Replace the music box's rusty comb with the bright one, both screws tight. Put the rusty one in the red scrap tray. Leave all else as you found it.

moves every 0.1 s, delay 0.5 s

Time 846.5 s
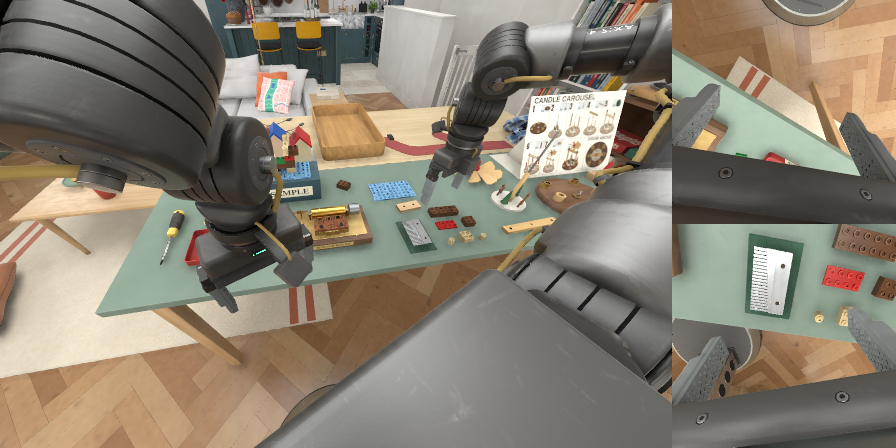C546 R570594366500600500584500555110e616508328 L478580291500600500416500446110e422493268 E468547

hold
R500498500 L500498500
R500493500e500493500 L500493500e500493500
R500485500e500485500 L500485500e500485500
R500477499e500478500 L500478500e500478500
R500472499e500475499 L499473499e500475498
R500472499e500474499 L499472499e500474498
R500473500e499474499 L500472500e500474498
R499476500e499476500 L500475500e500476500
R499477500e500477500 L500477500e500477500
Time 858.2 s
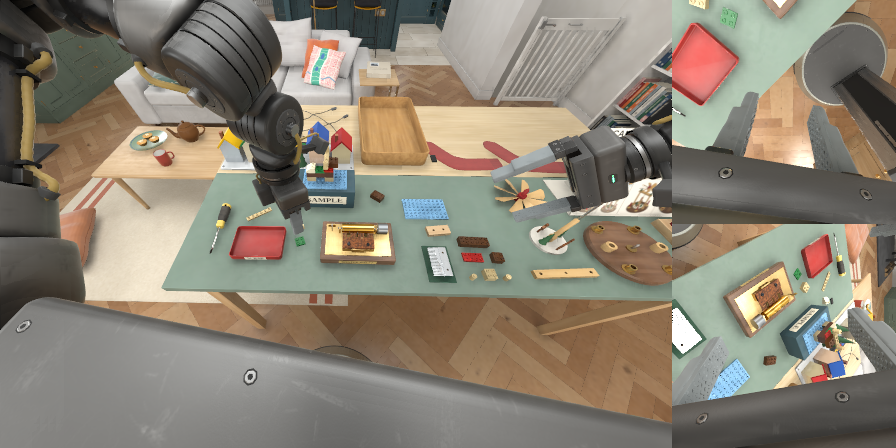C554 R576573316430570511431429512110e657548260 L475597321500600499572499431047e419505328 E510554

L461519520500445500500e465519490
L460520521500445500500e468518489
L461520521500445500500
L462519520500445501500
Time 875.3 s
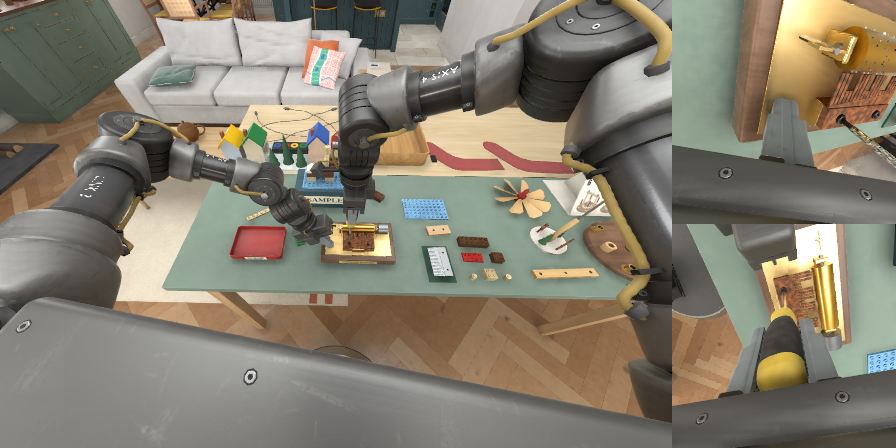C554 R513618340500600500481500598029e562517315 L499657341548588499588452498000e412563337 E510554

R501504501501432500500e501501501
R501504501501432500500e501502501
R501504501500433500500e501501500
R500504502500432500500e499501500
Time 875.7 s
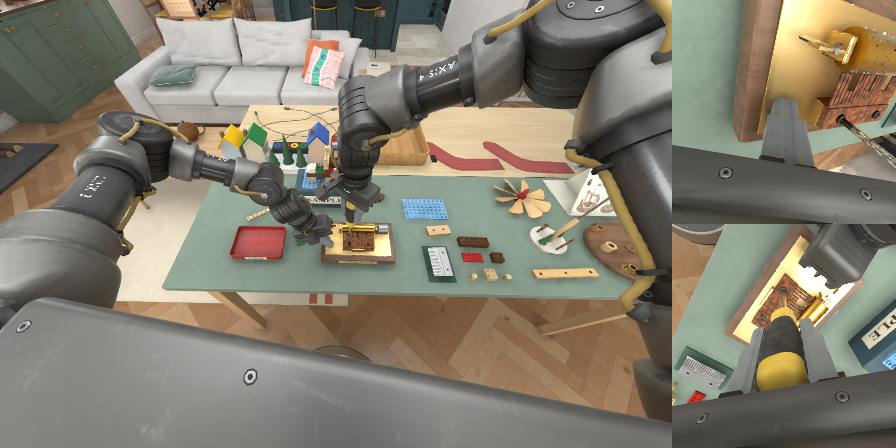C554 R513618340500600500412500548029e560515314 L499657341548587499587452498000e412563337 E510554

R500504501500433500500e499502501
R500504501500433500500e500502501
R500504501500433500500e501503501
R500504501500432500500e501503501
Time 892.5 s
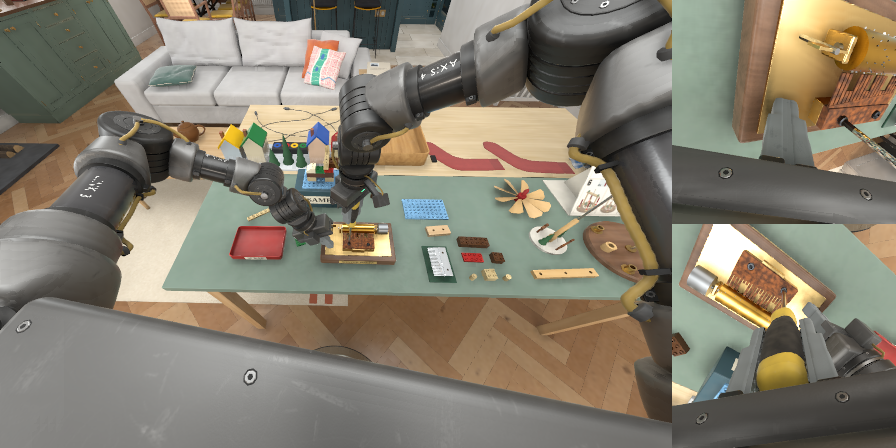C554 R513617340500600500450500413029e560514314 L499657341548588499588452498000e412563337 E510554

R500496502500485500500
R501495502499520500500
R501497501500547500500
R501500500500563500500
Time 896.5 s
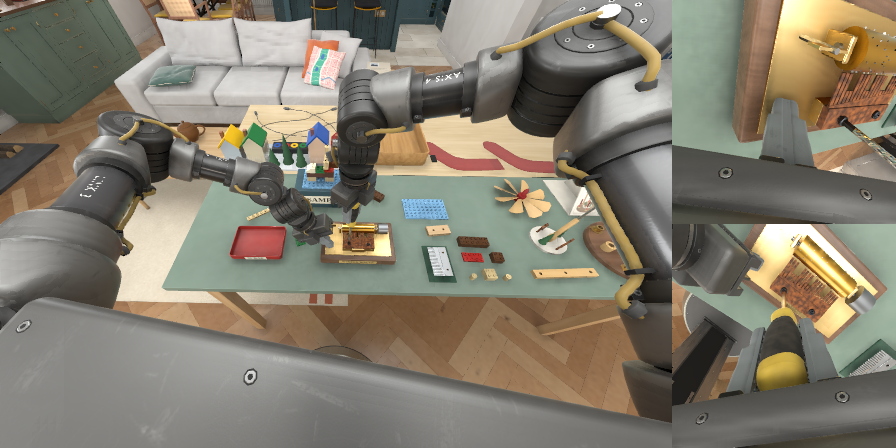C554 R513617340500600500546500589029e565523318 L499657341548588499588452498000e412563337 E510554

R501503501500432500500
R500503501500433500500e495493497
R500503501500433500500e499500500
R501503501500433500500
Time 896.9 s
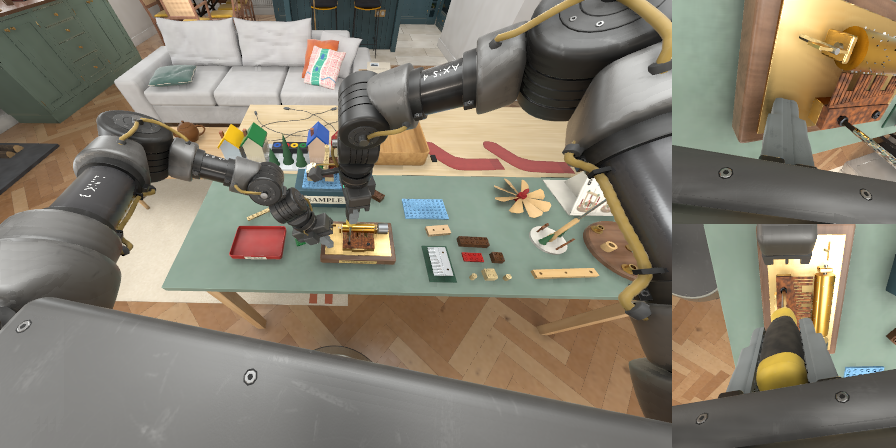C554 R513617340500600500460500592029e562517315 L499656341548588499588452498000e412563337 E510554

R501503501500433500500e501502501
R501503501500432500500e501501501
R501503501500433500500e501501501
R501503501500433500500e502502501
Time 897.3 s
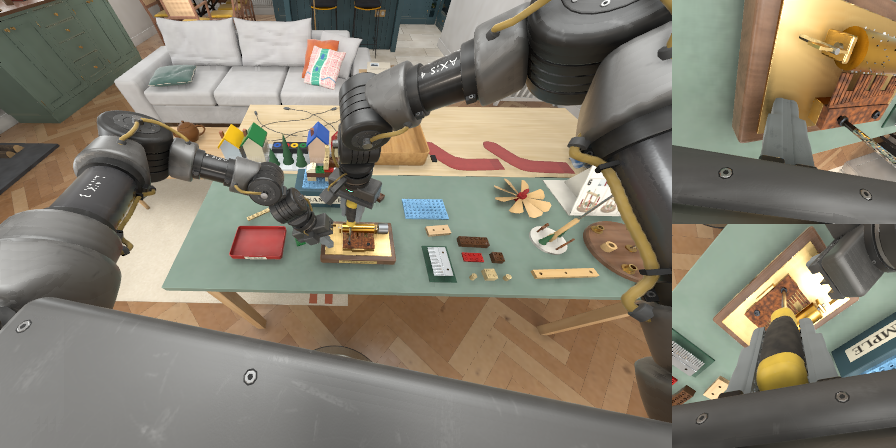C554 R513617340500600500404500527029e559514314 L499657341548588499588452498000e412563337 E510554

R500503501500432500500
R500503501500432500500e500501500
R500503501500433500500e502503501
R501503501500432501500
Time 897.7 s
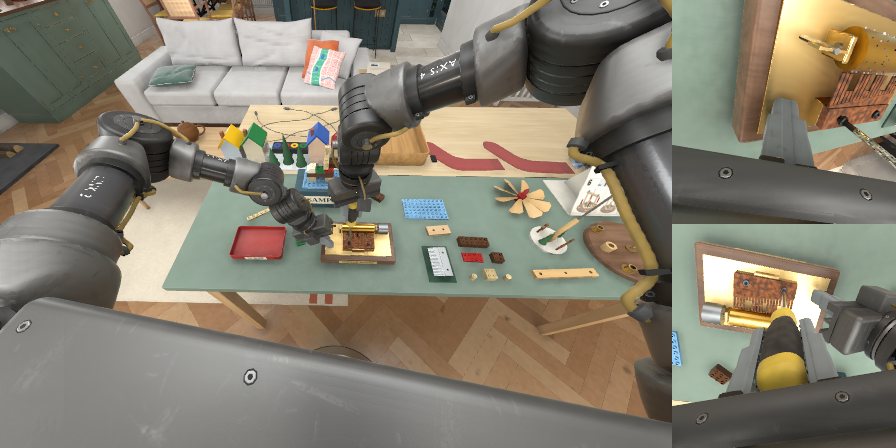C554 R513617340500600500418500443029e560514314 L499657341548588499588452498000e412563337 E510554

R501502502499437501500e502502501
R500499501500457500500
R500496501500485500500
R500496501500520500500
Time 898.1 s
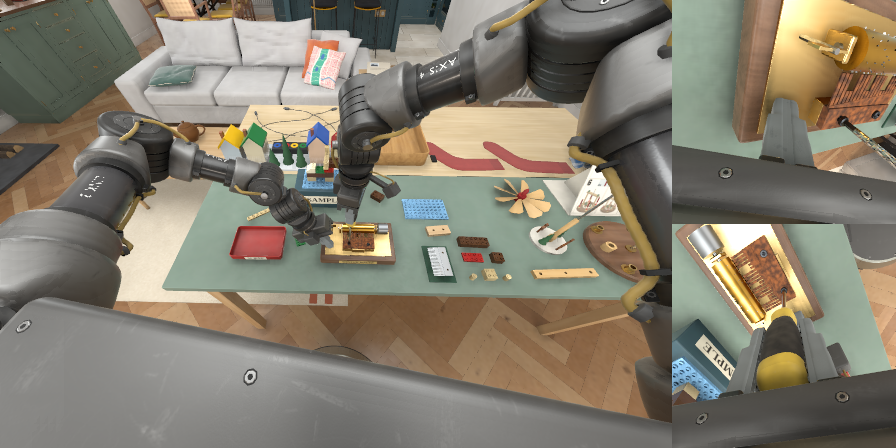C554 R513617340501600500493500400029e559514314 L499657341548588499588452498000e412563337 E510554

R500497501500547500500
R501500501500563500500
R501500501500567500500
R500501501500567500500
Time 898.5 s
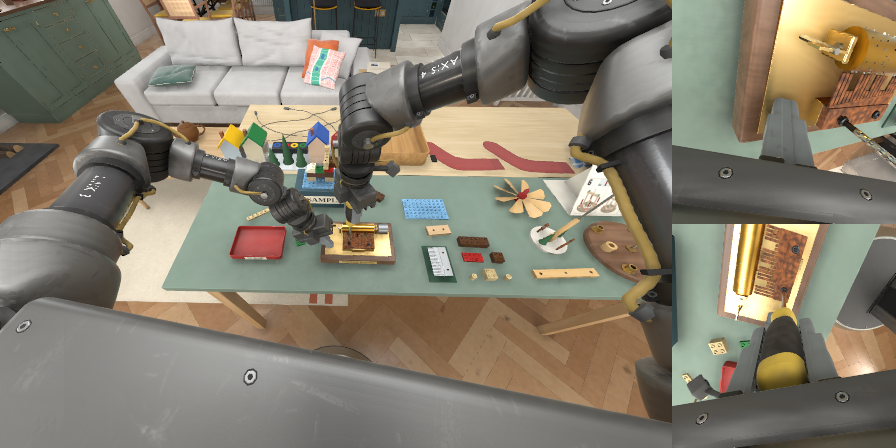C554 R513616339500600500549500413029e560513313 L499657341548588499588452499000e412563337 E510554

R500500501500567500500
R500501501500567500500e506512504
R500500501500567500500
R500501500500567500500
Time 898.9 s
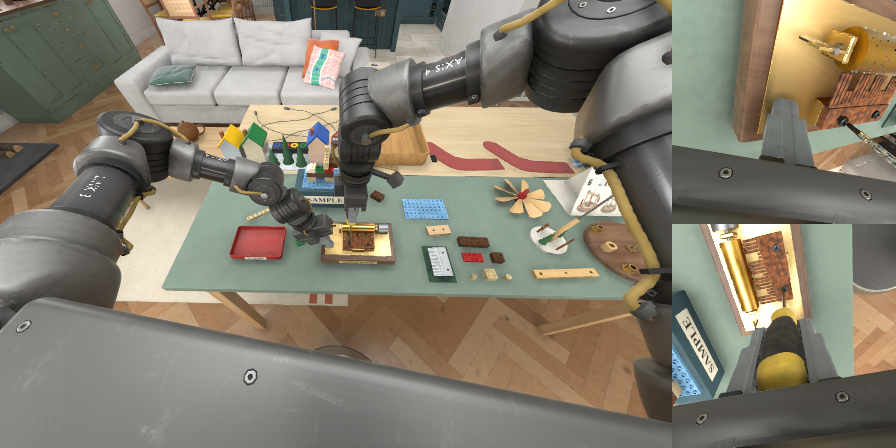C554 R513616340500600500479500402029e563518315 L499657341548588499588452498000e412563337 E510554

R500500500500567500500e503507502
R501501500500567500500e501503501
R500500501500567500500e499499500
R500501501500567500500e500500500
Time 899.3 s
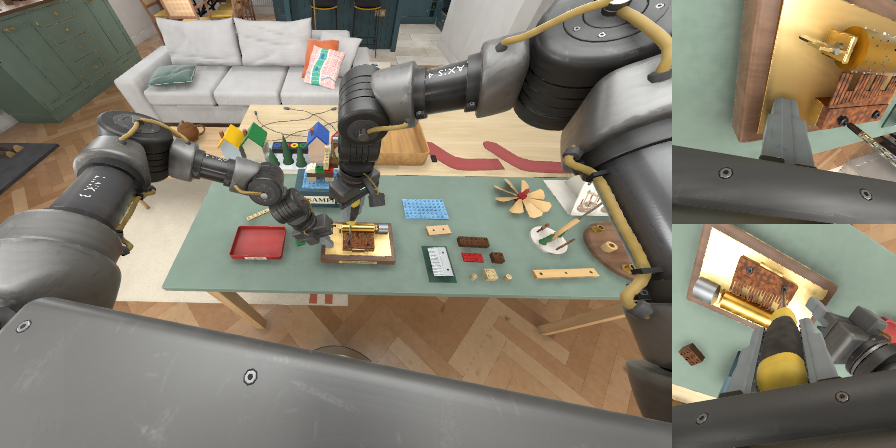C554 R513616340500600500411500455029e565523317 L499657341548588499588452498000e412563337 E510554

R500500501500567500500e499497499
R500500501500568500500e500501500
R500500501500567500500e500500500
R500501501500567500500e501503501
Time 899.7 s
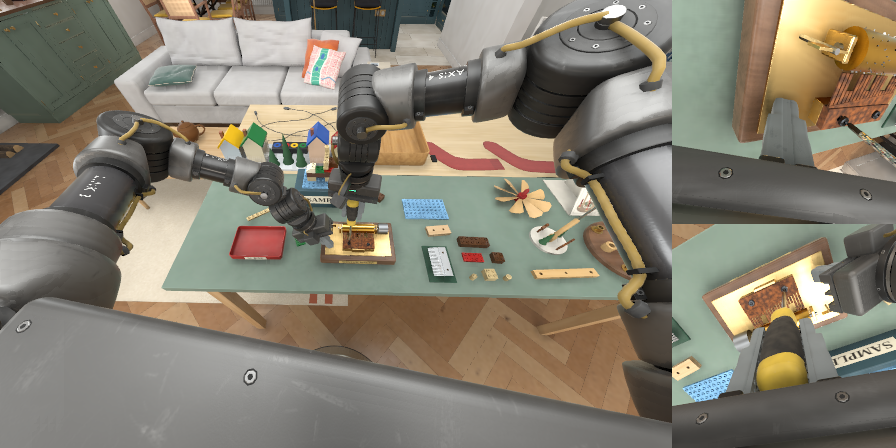C554 R513616339500600500409500541029e566525318 L499657341548588499588452498000e412563337 E510554

R501500501500567500500e500499500
R500500501500568501500e501500500
R500500501500568501500e500497499
R500501501499567501500
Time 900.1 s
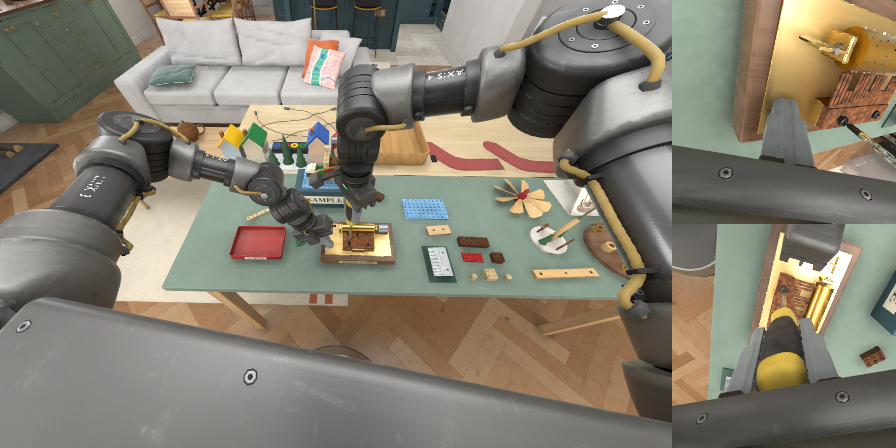C554 R513616339500600500475500597029e566525318 L499657341548588499588452498000e412563337 E510554

R501500501499563500500e502508502
R501501501499543500500
R500500501500519500500
hold
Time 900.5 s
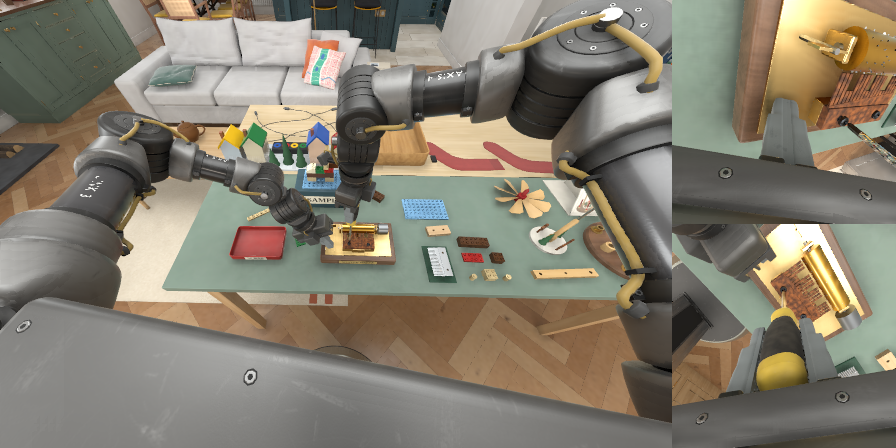C554 R513616339500600500568500573029e566525318 L499657341548588499588452498000e412563337 E510554

hold
hold
R501504501500497500500
R501507501500492500500
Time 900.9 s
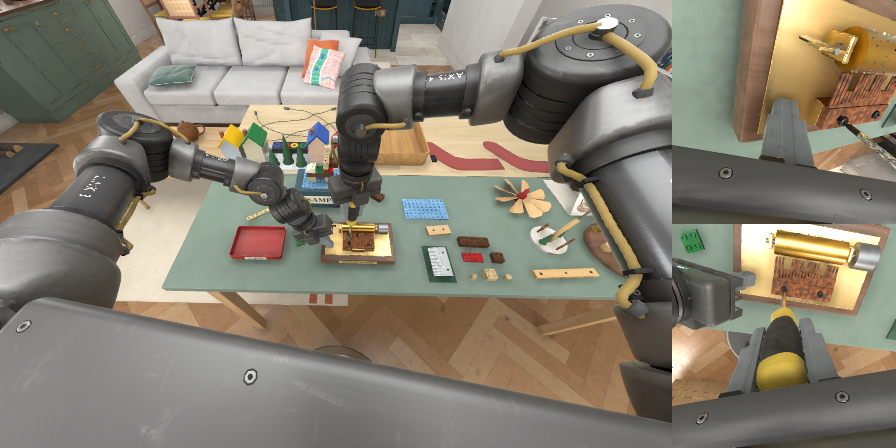C554 R513616340500600500595500532029e567528319 L499657341548588499588452498000e412563337 E510554

R501506501500473500500
R500503501500452500500e495488497
R500503501500438500500
R500502500500434500500
R500503501500435500500
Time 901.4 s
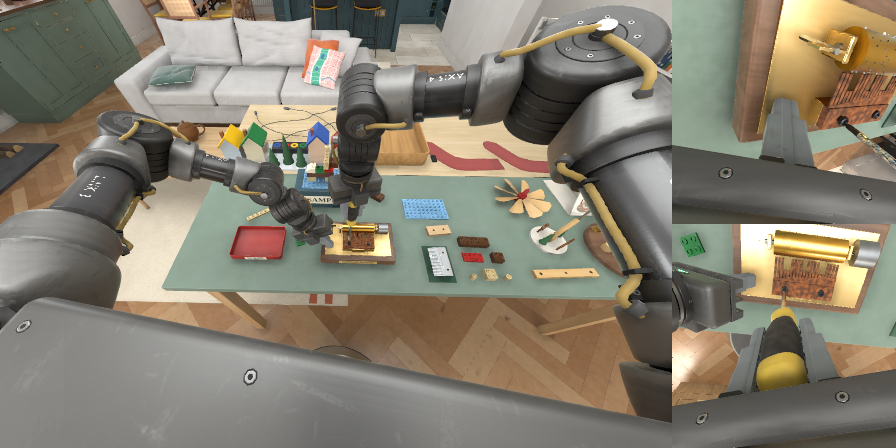C554 R513616340500600500594500534029e567528319 L499657341548588499588452498000e412563337 E510554

R500503501500434500500e491485495
R500503501500435500500
R500503500500434500500
R500503500500434500500
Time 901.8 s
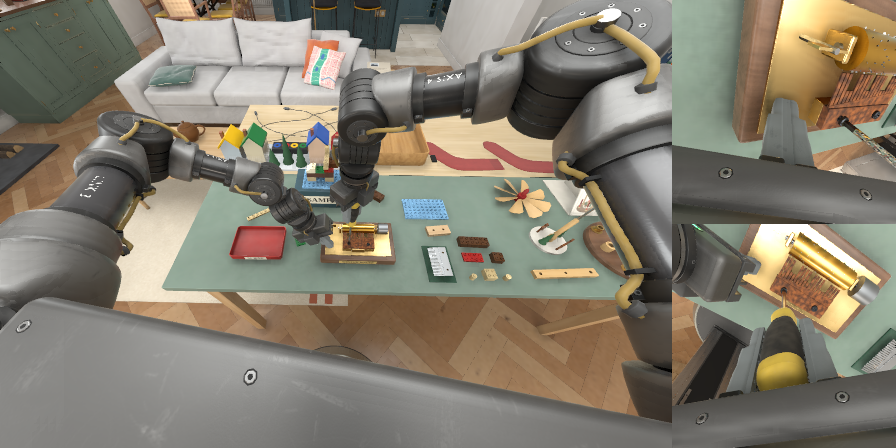C554 R513617340500600500557500582029e565524318 L499657341548588499588452498000e412563337 E510554

R500503501500435500500e489485493
R500503501500435500500e492489495
R500503501500435500500e494494497
R500503501500435500500e500502501
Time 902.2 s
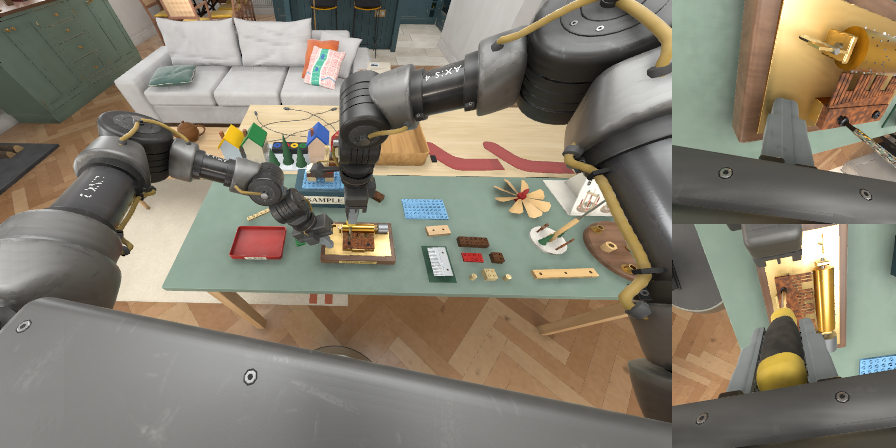C554 R513617340500600500464500593029e562518316 L499657341548588499588452498000e412563337 E510554

R501503501500435500500e500501500
R501503501500435500500e501502501
R501503501500435500500e502502501
R500503501500434500500e500502501
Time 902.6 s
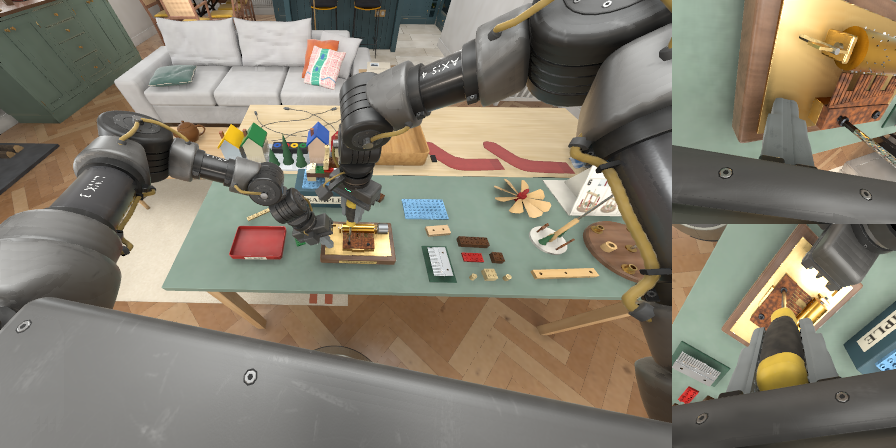C554 R513617340500600500406500534029e560513314 L499657341548588499588452498000e412563337 E510554

R501502501500439500500e501502501
R501499501500459500500
R501496502500481500500
R500492502
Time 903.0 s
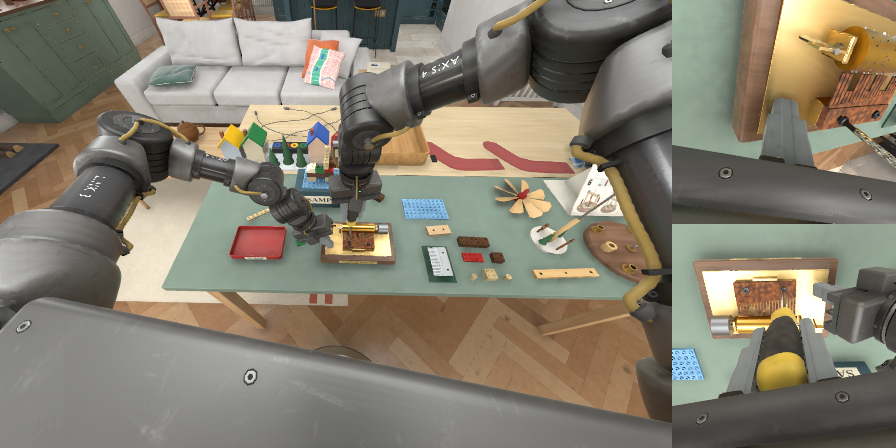C554 R513617340500600500414500450029e560514314 L499657341548588499588452498000e412563337 E510554

R500491501500504500500
R501494501500525500500
R503498501500547500500
R506500501499561500500
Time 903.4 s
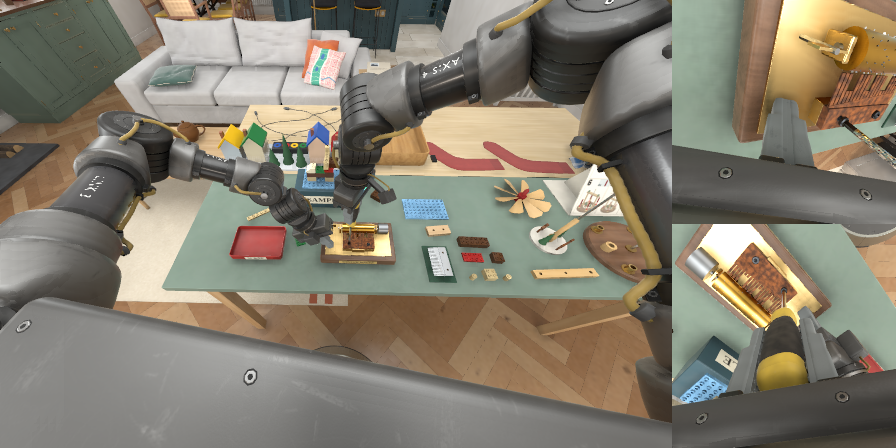C554 R513617339500600500454500411029e560513313 L499657341548588499588452498000e412563337 E510554

R508500501500565500500
R510501500500566500500
R512501500500566500500
R514500500500566500500e516509503
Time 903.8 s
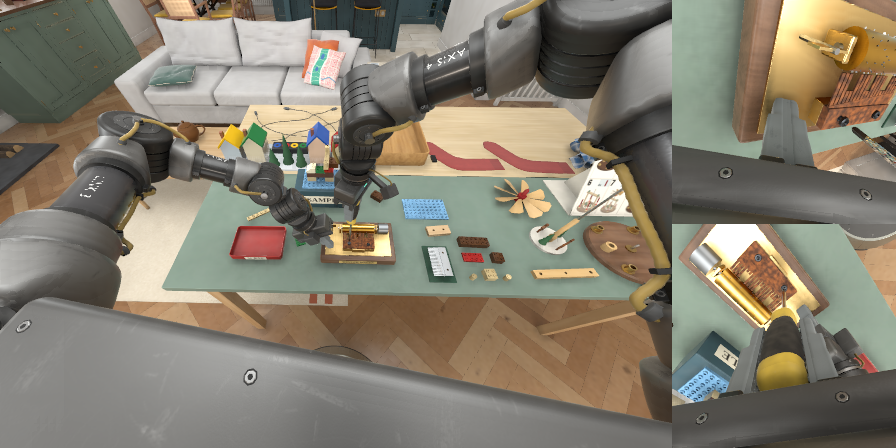C554 R513614340500600500439500421029e562513314 L499657341548587499587452498000e412563337 E510554

R514500500499565500500e515505501
R514501500499565500500e516506501
R514501500500566500500
R514500501500565500500e513506501
